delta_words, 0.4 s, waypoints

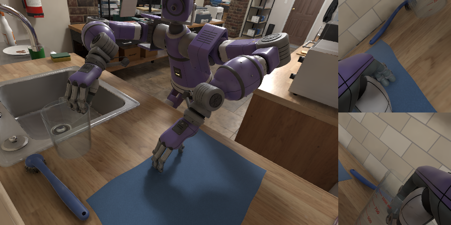R -219 354 496, -9 93 -35, -24 -36 -90, 0, tips 15 38 123, 19 52 125, 3 49 125, -13 54 121. L 51 457 429, 0 100 -1, 77 1 64, 87, tips 15 5 124, 21 -97 125, 4 -97 125, -12 -98 122. Camera 472, 6 56 83, 99 -11 0

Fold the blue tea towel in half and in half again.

R near 1 tipaway 0t499516494i500491496m501494497r500499499 L right 1 down 5 tipaway 0 close 2t500498500m500499500r500500500
